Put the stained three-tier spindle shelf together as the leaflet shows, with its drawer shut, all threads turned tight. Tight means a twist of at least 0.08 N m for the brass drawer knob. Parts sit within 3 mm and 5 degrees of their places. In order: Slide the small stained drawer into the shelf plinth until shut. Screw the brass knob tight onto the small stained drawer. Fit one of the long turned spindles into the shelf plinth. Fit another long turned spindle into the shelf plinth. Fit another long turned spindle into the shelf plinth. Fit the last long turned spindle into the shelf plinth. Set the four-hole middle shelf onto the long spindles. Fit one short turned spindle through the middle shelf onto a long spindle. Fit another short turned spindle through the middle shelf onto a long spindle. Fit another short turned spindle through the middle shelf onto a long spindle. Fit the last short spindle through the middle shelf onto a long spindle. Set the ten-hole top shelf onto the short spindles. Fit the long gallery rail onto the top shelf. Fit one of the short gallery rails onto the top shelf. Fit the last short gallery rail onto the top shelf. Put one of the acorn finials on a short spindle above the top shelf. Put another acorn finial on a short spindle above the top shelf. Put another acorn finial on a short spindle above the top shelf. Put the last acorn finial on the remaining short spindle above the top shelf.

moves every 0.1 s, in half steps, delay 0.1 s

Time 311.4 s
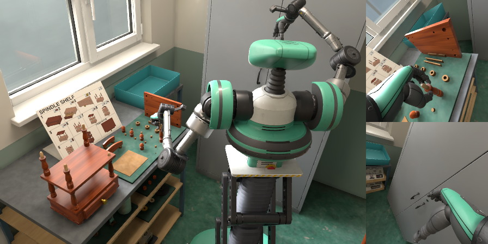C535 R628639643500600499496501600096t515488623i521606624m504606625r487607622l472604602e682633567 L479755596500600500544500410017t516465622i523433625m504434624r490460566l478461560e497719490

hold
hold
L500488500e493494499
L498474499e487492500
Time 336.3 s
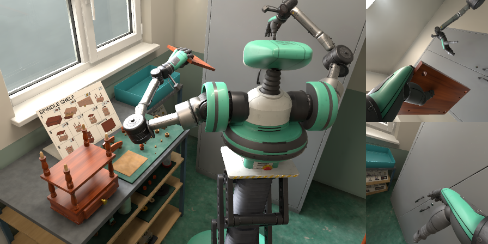C535 R615639642500600499491501600096t515488623i521606624m504606625r487607622l472604602e674633569 L510659616543529585450587496009t520464624i522440625m503441624r488442620l473440609e462684498

B489532534
B488536538
B486539542
B485542545
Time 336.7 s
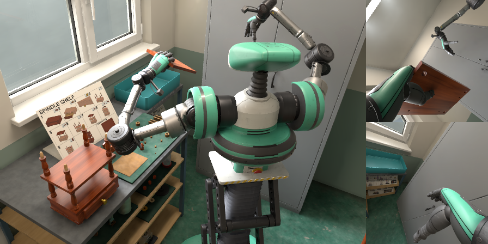C535 R587639639500600499481501598096t515488623i521606624m504606625r487607622l472604602e655633572 L486659602534529589451586491009t520464624i522440625m503441624r488442620l473440609e450684480

B484544547
L499496494503500500500 B484547549
B483549552
B482550553
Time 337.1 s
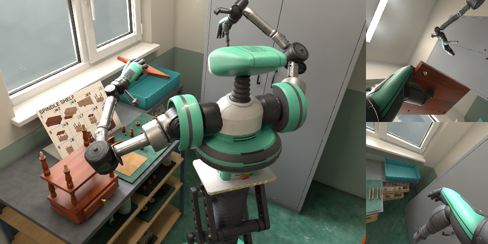C535 R550639629500600499468501595096t515488623i521606624m504606625r487607622l472604602e627633572 L455659579522529593452587485009t520464624i522440625m503441624r488442620l473440609e437684454

B481550554
B482550554
B482550553
B483549552
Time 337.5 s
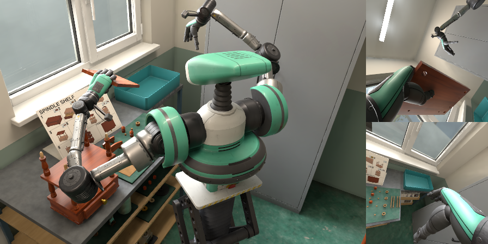C535 R511639612501600499454501589096t515488623i521606624m504606625r487607622l472604602e596633568 L424659548507528596455587478009t520464624i522440625m503441624r488442620l473440609e426684422

L503498500 B483548551
B484546549
B484544546
B486540543
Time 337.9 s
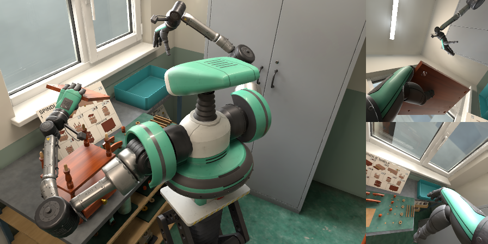C535 R473639589501600499440501580096t515488623i521606624m504606625r487607622l472604602e561633557 L397659511492528596460587471009t520464624i522440625m503441624r488442620l473440609e419684383

B487537540
B488534536
B490531532
B492526527
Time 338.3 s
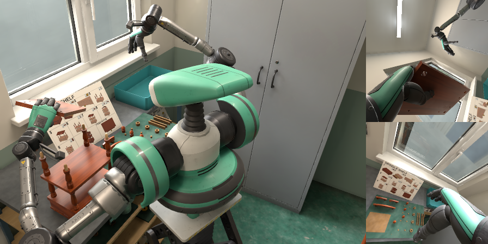C535 R451639570501600500432501573096t515488623i521606624m504606625r487607622l472604602e541633548 L384659485482528594463587467009t520464624i522440625m503441624r488442620l473440609e419684360

B493521522
B494516517
B496512513
B498507507
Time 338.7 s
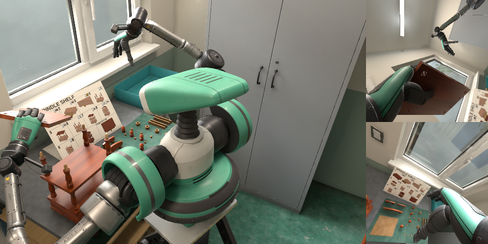C535 R440639559501600500428501570096t515488623i521606624m504606625r487607622l472604602e531633543 L378659471477528593465587465009t520464624i522440625m503441624r488442620l473440609e420684348

hold
hold
hold
hold
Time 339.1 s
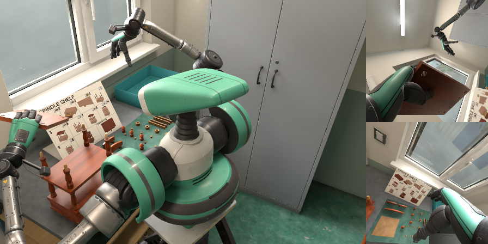C535 R439639559501600500428501569096t515488623i521606624m504606625r487607622l472604602e531633542 L378659470476529593465587464009t520464624i522440625m503441624r488442620l473440609e420684347

hold
hold
hold
hold
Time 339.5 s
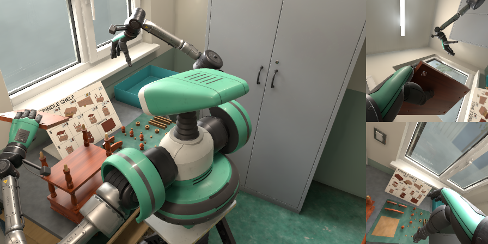C535 R439639559501600500428501569096t515488623i521606624m504606625r487607622l472604602e531633542 L378659470476528593465587465009t520464624i522440625m503441624r488442620l473440609e419684348

hold
L504500501503502500500
L507504501505506497500
L513512503511512493500
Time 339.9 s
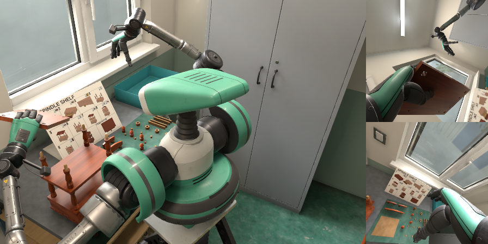C535 R440639559501600500428501569096t515488623i521606624m504606625r487607622l472604602e531633542 L378659471478528594465587466009t520464624i522440625m503441624r488442620l473440609e419685348

L518518507514518488500
L525524510518522484500
L527528511521524483500
L528530513522526482500
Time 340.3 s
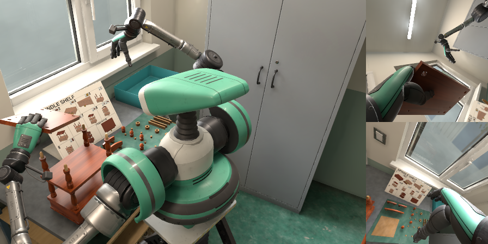C535 R439639559501600500428501569096t515488623i521606624m504606625r487607622l472604602e531633542 L382663472492520598470593478009t520464624i522440625m503441623r488442620l473440609e420691351

L528528513522528482500
L528528513522528482500
L528530513521526483500
L526534513518524484500
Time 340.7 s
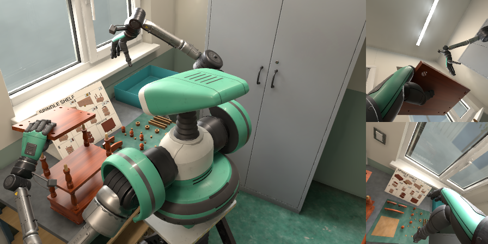C535 R439639559501600500428501569096t515488623i521606624m504606625r487607622l472604602e531633542 L390670475515503599482598500009t520464624i522440625m503441623r488442620l473440609e422704362

L524538512517522485500
L521544509514518488500
L515548507510512490500
L509552505507508495500
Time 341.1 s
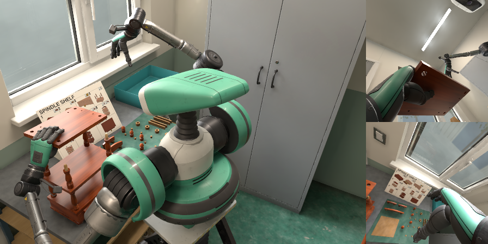C535 R439639559501600500428501569096t515488623i521606624m504606625r487607622l472604602e531633542 L394678477527493596491599510009t520464624i522440625m503441623r488442620l473440609e424709367

L506552502505504497500
L504542501
L501528498
L500512500
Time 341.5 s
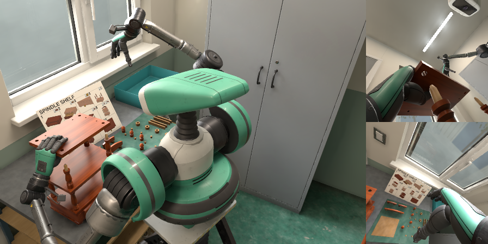C535 R439639559501600500428501569096t515488623i521606624m504606625r487607622l472604602e531633542 L395688478529490595493599512009t520464624i522440625m503441623r488442620l473440609e426713371

hold
L503496500502502501500
hold
hold
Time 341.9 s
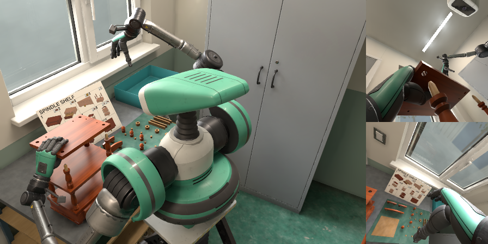C535 R439639559501600500428501569096t515488623i521606624m504606625r487607622l472604602e531633542 L395689478530491595493599512009t520464624i522440625m503441623r488442620l473440609e426713371

hold
hold
L501500498503500500500
L504504495506502499500
L506510492509502502500
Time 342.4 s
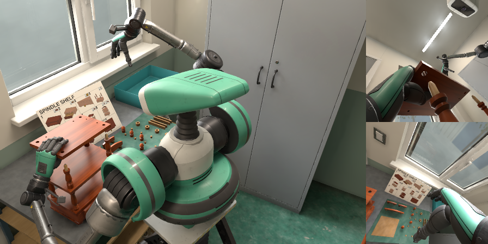C535 R439639559501600500428501569096t515488623i521606624m504606625r487607622l472604602e531633542 L395689477530490595493599512009t520464624i522440625m503441623r488442620l473440609e426713371

L508514491510504503500
L506512492509504505500
L507506495507504503500
hold
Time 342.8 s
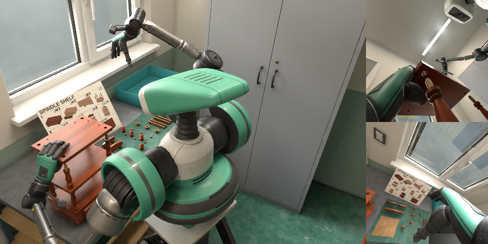C535 R439639559501600500428501569096t515488623i521606624m504606625r487607622l472604602e531633542 L397692476533486593491598518009t520464624i522440625m503441623r488442620l473440609e427714373

hold
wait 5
L501500498
L500504497503498500500
L500508497
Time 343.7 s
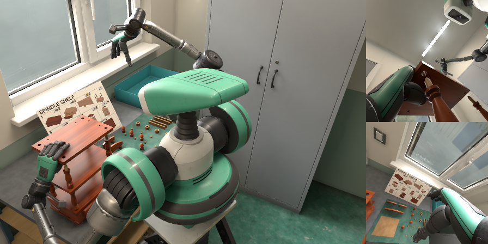C535 R439639559501600500428501569096t515488623i521606624m504606625r487607622l472604602e531633542 L397692476533485593491598519009t520464624i522440625m503441623r488442620l473440609e427714373

L500508497
L501508496504500498500
L501508496
L501510498
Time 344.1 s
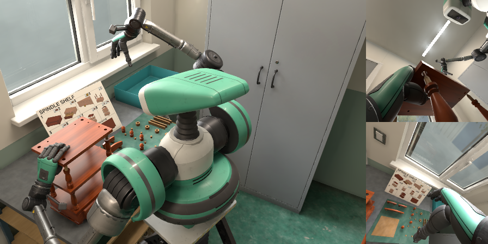C535 R439639559501600500428501569096t515488623i521606624m504606625r487607622l472604602e531633542 L396694475532484593491598520009t520464624i522440625m503441623r488442620l473440609e428715374

L501510498
L500508500
L500508500
L502508501
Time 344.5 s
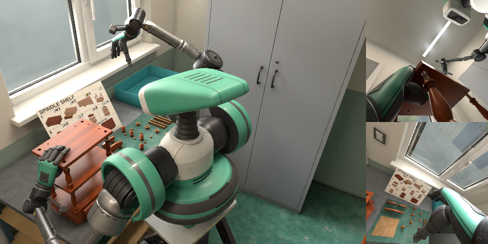C535 R439639559501600500428501569096t515488623i521606624m504606625r487607622l472604602e531633542 L396697475532484593492598520009t520464624i522440625m503441623r488442620l473440609e428716374

L503510500
L501510498
L501510498
L500508500
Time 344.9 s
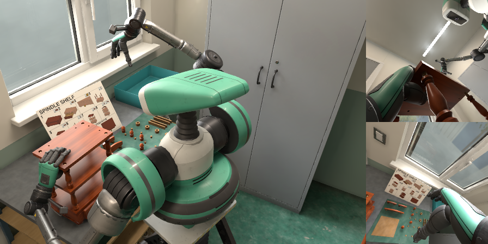C535 R440639559501600500428501569096t515488623i521606624m504606625r487607622l472604602e531633542 L396699475532484593492598520009t520464624i522440625m503441623r488442620l473440609e429716375

L502508501
L500508500
L501510498
L501508498
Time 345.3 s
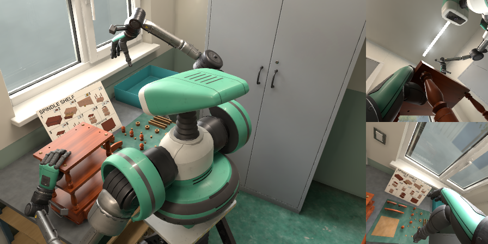C535 R439639559501600500428501569096t515488623i521606624m504606625r487607622l472604602e531633542 L396701475532484593491598520009t520464624i522440625m503441623r488442620l473440609e429716376

L502510501
L502508501
L500508500
L501508498
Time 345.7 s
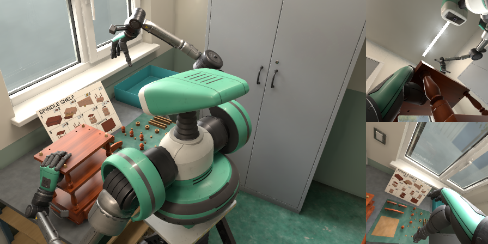C535 R440639559501600500428501569096t515488623i521606624m504606625r487607622l472604602e531633542 L396703475532484593491598520009t520464624i522440625m503441623r488442620l473440609e429717377

L500498500
Lt499481493
L500498497
hold
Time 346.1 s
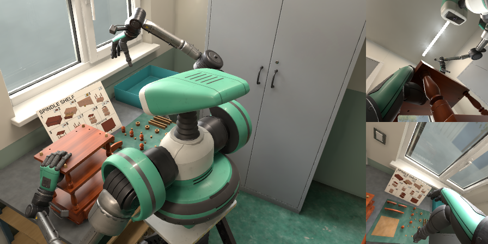C535 R440639559501600500428501569096t515488623i521606624m504606625r487607622l472604602e531633542 L396703475532484593491598520009t520464624i522439625m503441623r488442620l473440609e429717377

hold
hold
L500500497502498501500t499486495i499510496m500503499
Lt500495499i500503499m500501500
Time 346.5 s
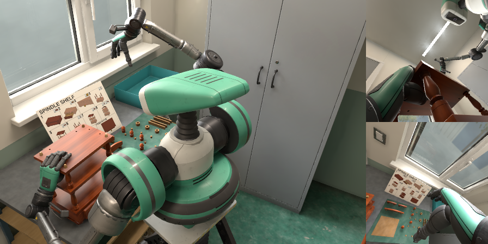C535 R440639559501600500428501569096t515488623i521606624m504606625r487607622l472604602e531633542 L397703475532484593491598520009t520464624i522440625m503441623r488442620l473440609e429717376

L500500497t500501500i500499500m500499500r500499500l500499500
L498500496t500501500i500499500m500499500r500498500l500498500
Lt499501500i500498500m500498500r500497500l500497500
L498500496t500502500i500498500m500497500r500497500l500497500
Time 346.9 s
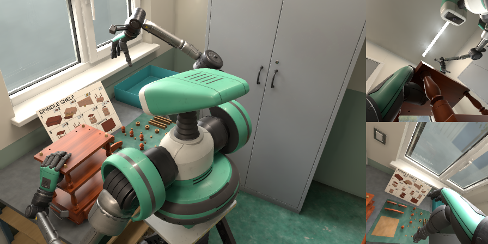C535 R440639559501600500428501569096t515488623i521606624m504606625r487607622l472604602e531633542 L396703474532484593491598520012t520466625i522438625m503440624r488441620l473440609e429717376

L496500489t499507499i500494500m500494500r500494500l500493500
L489500478t497511499i500489500m500490501r500490501l500490500
L479500462t496509500i500491500m501492501l500491500
L470498445i499497500r500494501
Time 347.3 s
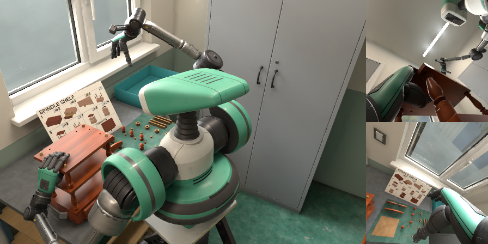C535 R440639559501600500428501569096t515488623i521606624m504606625r487607622l472604602e531633542 L395704471532483593491597521030t518474624i522429625m503431624r488432621l473430609e429716374

L464498430i499501500
L459500423
L458498431498498496500t499500500
L458496441497492495500
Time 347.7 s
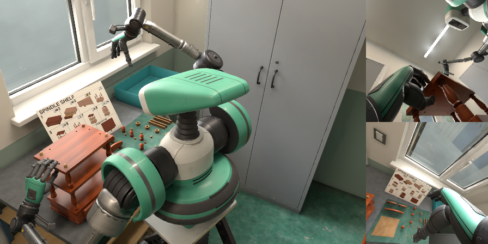C535 R440639559501600500428501569096t515488623i521606624m504606625r487607622l472604602e531633542 L386703457531483594491597520034t516478625i521428625m504429625r488428621l473427609e427712368

L460494457493484492500
L462494474492476488500m500500501
L462490487491472485500
L461488494490468484500
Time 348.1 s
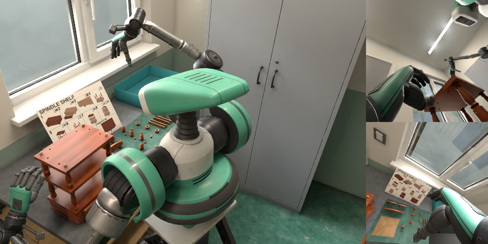C535 R440639559501600500428501569096t515488623i521606624m504606625r487607622l472604602e531633542 L379703449521486597494599515034t515478625i521428625m504429625r488428621l473427609e428710363

L461488497488466483500
L461488497488466483500
L461488497488466483500
L463488498488466483500
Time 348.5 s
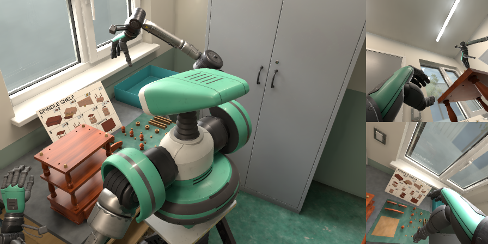C535 R440639559501600500428501569096t515488623i521606624m504606625r487607622l472604602e531633542 L368700449494495600505600506034t515478625i521428625m504429626r488428621l473427609e434708354

L463490498488466483500
L463488498490466484500
L460488499490466484500
L460488499488466483500
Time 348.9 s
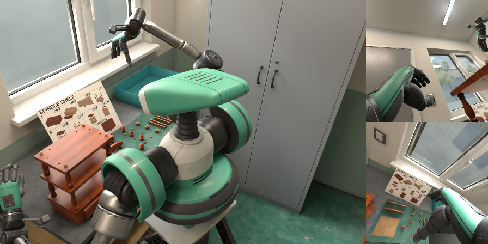C535 R440639559501600500428501569096t515488623i521606624m504606625r487607622l472604602e531633542 L359699448470505595516599500034t515478625i521428625m504429626r488428621l473427609e440710352

L462486500488466483500
L462486500488466483500
L463482498488468483500
L467478494488470483500
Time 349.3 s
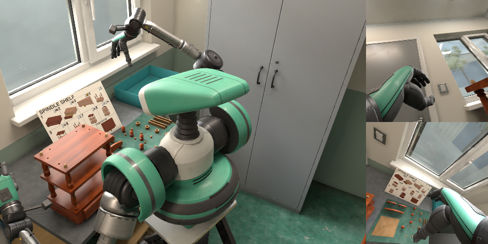C535 R440639559501600500428501569096t515488623i521606624m504606625r487607622l472604602e531633542 L350697448451518585529596497034t515478625i521428625m504429626r488428621l473427609e445714354

L473470489489472481500
L481460482491474480500
L490450474490478477500
L498442468489480476500
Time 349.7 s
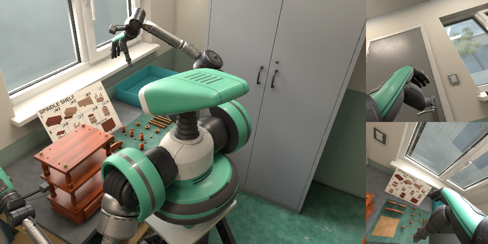C535 R440639559501600500428501569096t515488623i521606624m504606625r487607622l472604602e531633542 L345691445439532573543590496034t515478625i521428625m504429626r488428621l473427609e448718358

L505432458490484474500
L512426450493488471500
L518428445493492471500
L522436441491494472500
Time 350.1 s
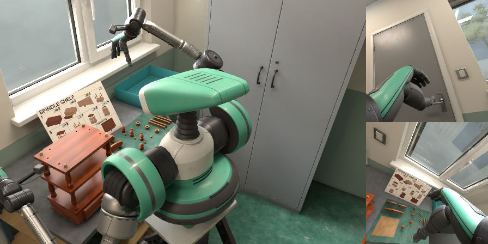C535 R440639559501600500428501569096t515488623i521606624m504606625r487607622l472604602e531633542 L346679437440546565558581496034t515478625i521428625m504429626r488428622l473427609e446715356

L524452438490496474500
L524470435489500476500
L523492434486502479500
L521510432485504483500
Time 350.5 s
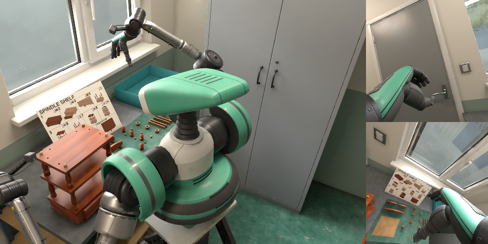C535 R440639559501600499428501569096t515488623i521606624m504606625r487607622l472604602e531633542 L351669424448561560572569492034t515478625i521428625m504429626r488428622l473427609e444706345

L520530431484506485500
L517546431484508487500
L515552437486508492500
L511550448488508493500
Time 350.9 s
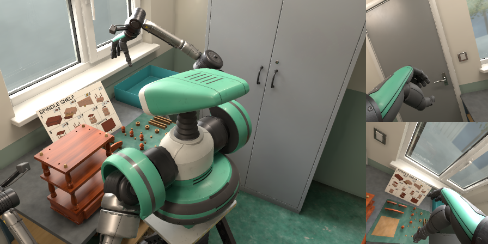C535 R440639559501600499428501569096t515488623i521606624m504606625r487607622l472604602e531633542 L355676408459573554579558481034t515478625i521428625m504429626r488428622l473427609e455703339

L509538463491506495500
L505524478494504498500
L502510491
hold
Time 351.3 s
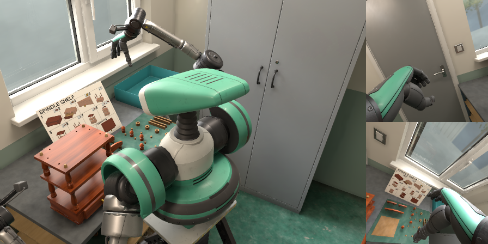C535 R440639559501600500428501569096t515488623i521606624m504606625r487607622l472604602e531633542 L357683401462577551579555475034t515478625i521428625m504429626r488428622l473427609e460703338

L500500500
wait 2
Lt500504501i501495502m500498500r500501500
Lt500514501i501487502m500489501r500511495l501506499
Lt500525500i502475501m501477501r501529475l504522490
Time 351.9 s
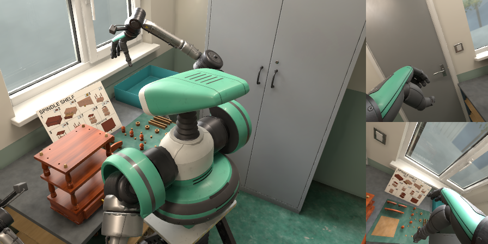C535 R440639559501600500428501569096t515488623i521606624m504606625r487607622l472604602e531633542 L357684400462577551579555475044t515483625i521422627m504425626r488432620l473428609e460703338

Lt500528498i502475499m502471500r502530455l506532472
Lt500521497i502483497m502477498r501516458l504526459
Li501492497r501503476l501510466
Lr500499489l500501481
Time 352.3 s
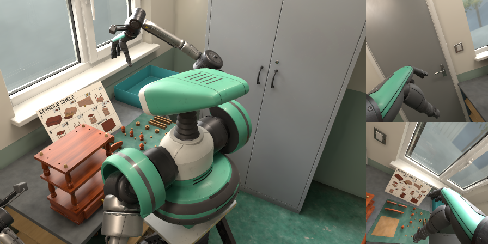C535 R440639559501600500428501569096t515488623i521606624m504606625r487607622l472604602e531633542 L357684400462577551579555475096t515510624i523399626m506396626r490461574l479462572e460703338

Lr500500495
hold
Lr500500498l501500498
hold
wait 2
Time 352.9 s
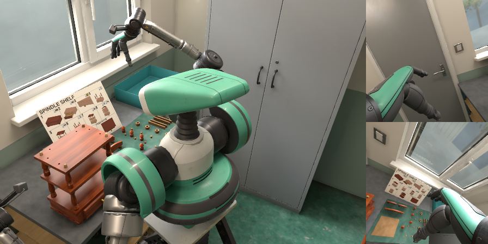C535 R440639559501600500428501569096t515488623i521606624m504606625r487607622l472604602e531633542 L357684400462577551579555475096t515512623i523399626m506394625r490460566l479461560e460703338

B502496497
B504489493
B508480487
B511472482
B514464476
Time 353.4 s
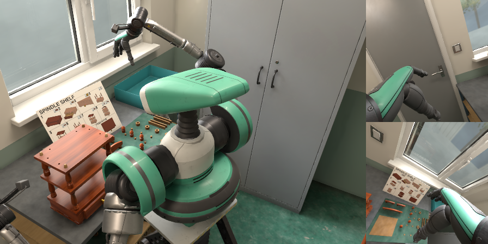C535 R443638563501600500429501571096t515488623i521606624m504606625r487607622l472604602e534633546 L358684406464577552579555473096t515512623i523399626m506394625r490460566l479461559e460703343

L504496508498500499500 B516457472
B518450468
B520445464
L503498503 B522440461
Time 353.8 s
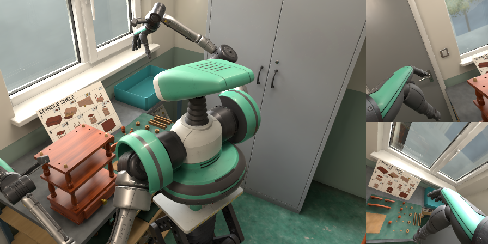C535 R461639586501600500435501576096t515488623i521606624m504606625r487607622l472604602e551633560 L364684436468578554577554467096t515512623i523399626m506394625r490460566l479461559e460703364

B523436458
B524432456
B525431455
B525430455
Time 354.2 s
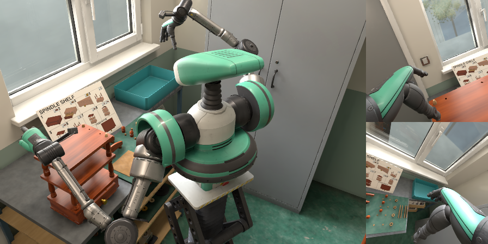C535 R496639619501600499446501584096t515488623i521606624m504606625r487607622l472604602e585633584 L380684484476578558572554457096t515512623i523399626m506394625r490460566l479461559e466703404

B525431455
B524432456
B524435458
B522438460
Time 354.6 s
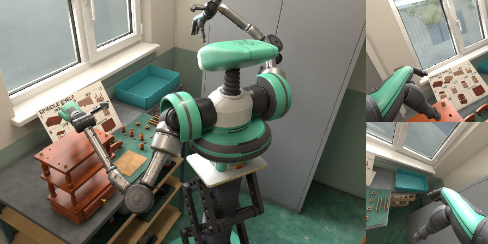C535 R529639644500600499456501590096t515488623i521606624m504606625r487607622l472604602e609633597 L398684523482578560567554449096t515512623i523399626m506394625r490460566l479461559e473703429

B521443462
B519448466
B517455471
B514462476
